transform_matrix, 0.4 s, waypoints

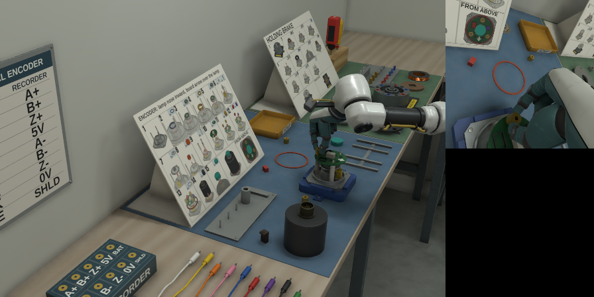R 528 -382 110, 0 0 -100, -4 -100 0, 4, tips 13 34 123, 17 60 125, 7 45 62, -10 43 56, -22 42 51. Base. Camera 1256 756 797, -33 -82 -46, -93 37 0
matrix: 0.999 -0.038 0.005 0.528 -0.038 -0.999 0.001 -0.382 0.005 -0.001 -1.000 0.110; gripper: 0.004; thumb: 0.013 0.034 0.123; index: 0.017 0.060 0.125; middle: 0.007 0.045 0.062; ring: -0.010 0.043 0.056; little: -0.022 0.042 0.051
base: 0.000 0.000 0.000

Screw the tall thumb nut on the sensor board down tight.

matrix: 0.999 -0.037 0.000 0.528 -0.037 -0.999 0.001 -0.381 0.000 -0.001 -1.000 0.111; gripper: 0.010; thumb: 0.014 0.029 0.124; index: 0.017 0.063 0.125; ring: -0.011 0.043 0.056; little: -0.021 0.042 0.051
